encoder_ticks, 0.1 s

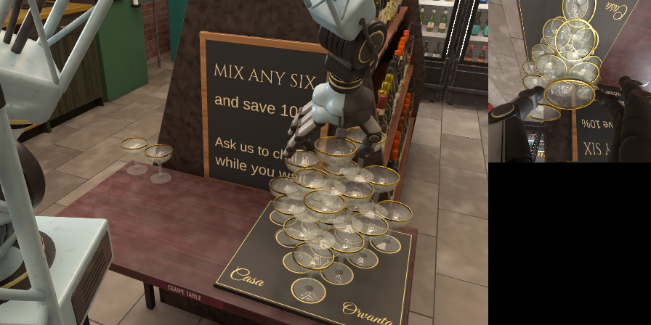R joints 93 29 44 114 -6 28 -131, 472 -512 320, 39 -7 -92, 19 98 1, 90, tips 0 -59 177, 30 97 176, 0 55 178, -30 97 175. Torso joints 529. Base. Camera -348 -346 721, 88 3 -48, 4 -100 2
3111,2376,2545,3346,1981,2363,562,90,0,-59,177,30,97,176,0,55,178,-30,97,175,529,0,0,2048

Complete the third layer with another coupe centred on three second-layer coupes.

3111,2376,2545,3346,1981,2363,562,112,0,-71,177,30,119,162,0,65,178,-30,114,165,529,0,0,2048
